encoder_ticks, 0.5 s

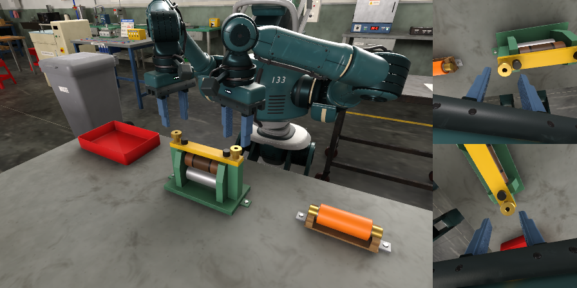R joints 143 13 -130 79 -35 86 148, 467 -88 1040, -1 0 -100, 97 -25 -1, 47. L joints 117 22 -88 78 -67 106 -141, 473 87 1035, -1 -1 -100, -36 -93 1, 46. Torso joints 245. Base. Camera 912 302 1294, -74 -45 -50, -51 86 -2
3678,2201,570,2944,1645,3023,3732,47,3374,2295,1044,2933,1284,3254,442,46,245,0,0,2048

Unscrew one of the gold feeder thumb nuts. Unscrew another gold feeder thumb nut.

3669,2193,564,2940,1649,3009,3759,47,3370,2298,1043,2939,1282,3249,444,46,245,0,0,2048
